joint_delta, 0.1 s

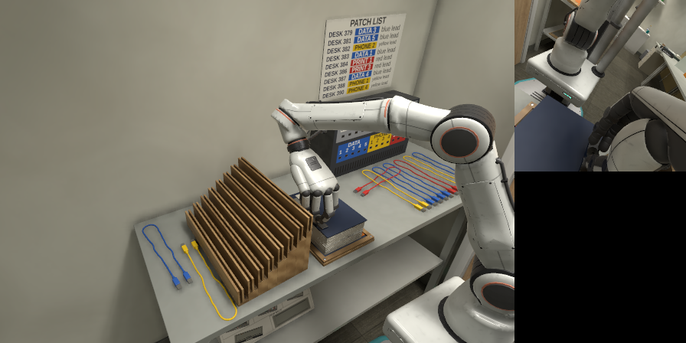R joints -26 23 81 -42 145 150, 444 231 129, -2 -2 -100, -100 -1 2, 15, tips 23 47 177, 33 83 178, 9 84 178, -14 57 94, -30 56 84. Torso joints 344. Base. Camera -99 695 705, 76 -37 -53, -45 -89 -1

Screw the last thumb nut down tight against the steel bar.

R501502499501502497507t501494501i500499500m500500500r500500500l500500500 B500500500
